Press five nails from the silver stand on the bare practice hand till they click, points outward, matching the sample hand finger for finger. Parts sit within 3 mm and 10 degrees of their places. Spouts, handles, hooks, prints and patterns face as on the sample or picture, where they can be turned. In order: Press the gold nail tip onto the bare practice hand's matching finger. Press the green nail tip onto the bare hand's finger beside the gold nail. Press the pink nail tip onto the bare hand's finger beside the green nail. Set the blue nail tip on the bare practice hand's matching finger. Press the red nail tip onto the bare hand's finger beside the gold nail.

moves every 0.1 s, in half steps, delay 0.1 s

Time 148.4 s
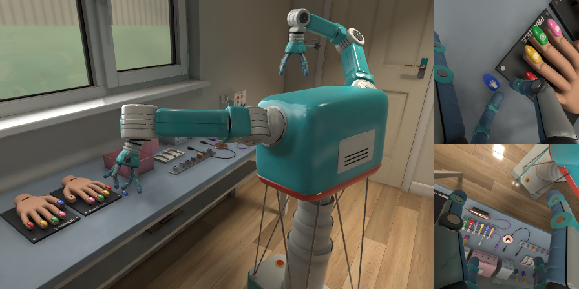C522 R586542576499600501417500444126t500427623i572500623m500572623r428500623e652514597 L420629480470586460448450431015t500514623i596500609m500486623r408500612e453556436

L503508505492500506500
L501506496
L502504492
L505500489
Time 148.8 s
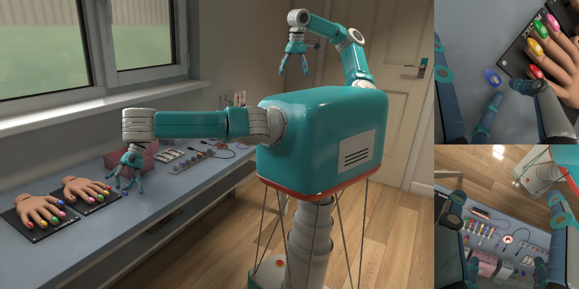C522 R586542576499600501417500444126t500427623i572500623m500572623r428500623e652514597 L420631482465582454451443434015t500514623i596500609m500486623r408500612e452559440

L505498489
L505498489
L504498491
L504496493
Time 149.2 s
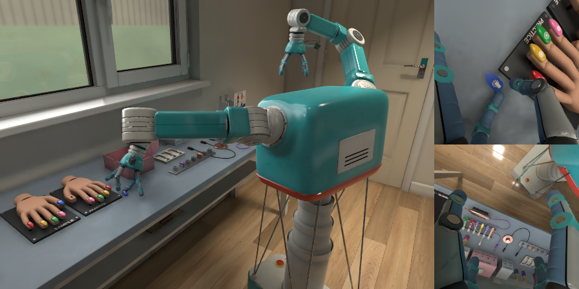C522 R586542576499600501417500444126t500427623i572500623m500572623r428500623e652514597 L421631480466582454451443434015t500514623i596500609m500486623r408500612e453559439

hold
L500498498
hold
hold
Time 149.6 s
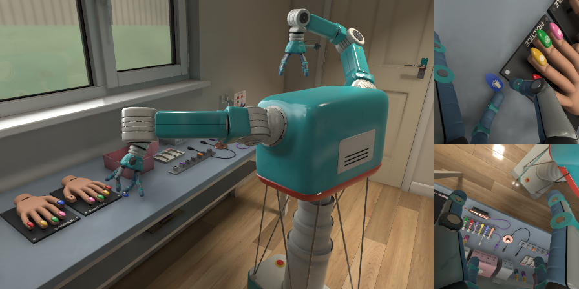C522 R586542576499600501417500444126t500427623i572500623m500572623r428500623e652514597 L421631479466582454451443434015t500514623i596500609m500486623r408500612e453558438

hold
L504496501
L508496502
L512496501
